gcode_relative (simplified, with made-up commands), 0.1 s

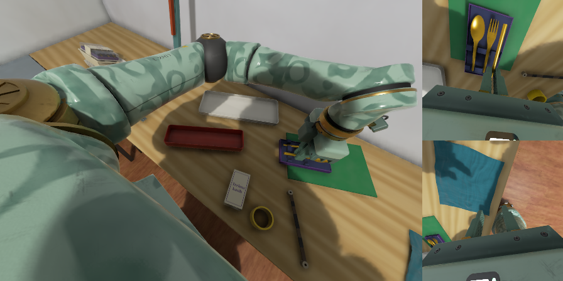R 402 -417 175, -1 0 -100, -81 -58 1, 40. L 551 9 56, -2 1 -100, -83 -56 0, 6. Base. Camera 254 48 422, 36 37 -86, 72 -69 0

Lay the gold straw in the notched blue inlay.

T2 G91 G1 X-0.2 Y-1.0 Z-0.9 A0.3 B0.2 C-0.3 S5.4
